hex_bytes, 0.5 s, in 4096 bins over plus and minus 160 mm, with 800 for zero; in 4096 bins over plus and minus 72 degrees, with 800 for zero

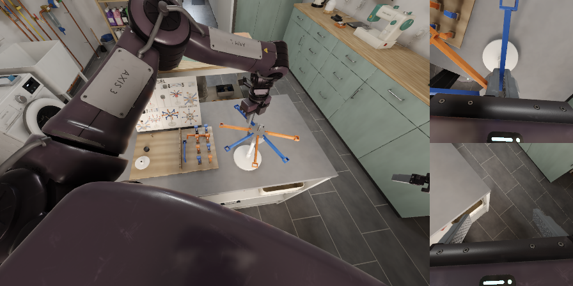R 569 386 108, 40 83 39, 86 -20 -47, 110. L 155 479 426, 0 100 0, 86 0 51, 7. Base. Head 22 57. Camera 1609, 0 84 54, 100 0 0

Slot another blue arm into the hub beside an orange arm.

8008008008008008000007FF801868800800800FFF800800800800800
